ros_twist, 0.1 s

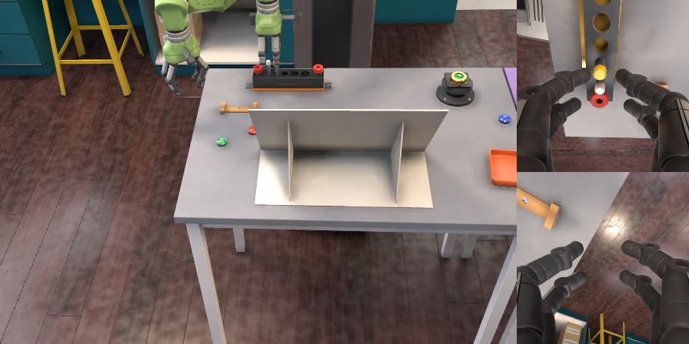R 536 -312 960, 0 0 -100, 65 -76 0, 39, tips 18 -27 147, 18 27 147, -18 27 147, -18 -27 146. L 389 -111 970, 0 0 -100, 99 15 0, 24, tips 18 20 147, 18 -20 147, -18 -32 147, -18 33 146. Base. Camera 1777 244 1961, -67 -20 -71, -23 97 -6

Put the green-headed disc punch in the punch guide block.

right_twist: {linear: {x: 0.000, y: 0.000, z: 0.000}, angular: {x: 0.00, y: 0.00, z: 0.00}}
right_gripper: {position: 0.038}
right_thumb: {thumb_x: 0.000, thumb_y: 0.000, thumb_z: 0.000}
right_index: {index_x: 0.000, index_y: 0.000, index_z: 0.000}
right_middle: {middle_x: 0.000, middle_y: 0.000, middle_z: 0.000}
right_ring: {ring_x: 0.000, ring_y: 0.000, ring_z: 0.000}
left_twist: {linear: {x: 0.103, y: 0.144, z: 0.018}, angular: {x: 0.00, y: 0.00, z: 0.00}}
left_gripper: {position: 0.039}
left_thumb: {thumb_x: 0.000, thumb_y: 0.000, thumb_z: 0.000}
left_index: {index_x: 0.000, index_y: 0.000, index_z: 0.000}
left_middle: {middle_x: 0.000, middle_y: 0.020, middle_z: 0.000}
left_ring: {ring_x: 0.000, ring_y: -0.010, ring_z: 0.005}
cmd_vel: {linear: {x: 0.000, y: 0.000}, angular: {z: 0.00}}
